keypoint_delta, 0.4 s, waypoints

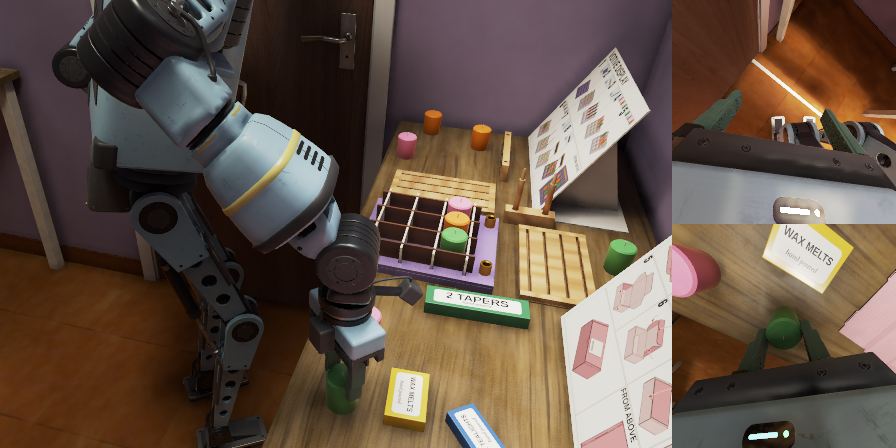R 29 594 527, 1 100 0, 49 0 -87, 45. L -240 810 1371, 54 84 4, 19 -7 -98, 110. Base. Camera 1447, 2 55 83, 100 -3 0

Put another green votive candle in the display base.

R502470504504501491495501507 L501500501499499499499500499 B500500500
